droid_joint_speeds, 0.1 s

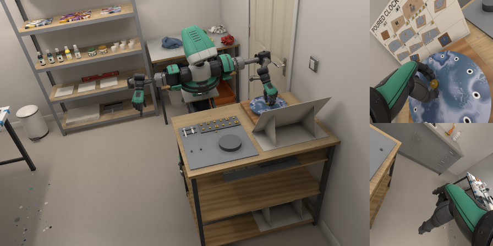R joints 118 106 -71 121 83 -90 32, 400 -475 177, -1 0 -100, 94 -35 0, 70, tips 15 -12 123, 16 102 125, 6 44 74, -10 40 66, -22 39 60. L joints 76 93 -50 124 74 -72 43, 486 374 80, -1 0 -100, -98 -17 1, 34, tips 15 -22 124, 24 -71 126, 6 -72 125, -10 -40 66, -22 -39 59. Torso joints 158. Base. Camera 2097 -416 1246, -80 10 -59, 21 97 -12

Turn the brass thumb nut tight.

[0.00, 0.00, 0.00, 0.00, 0.00, 0.00, 0.00, 0.27, 0.000, 0.000, 0.000, 0.000, 0.000, 0.000, 0.000, 0.000, 0.000, 0.000, 0.000, 0.000, 0.000, 0.000, 0.000, -0.03, -0.11, 0.03, 0.10, -0.33, -0.31, 0.66, 0.64, 0.000, 0.000, 0.000, 0.000, 0.000, 0.000, 0.000, 0.000, 0.000, 0.000, 0.000, 0.000, 0.000, 0.000, 0.000, 0.000, 0.000, 0.000, 0.00]
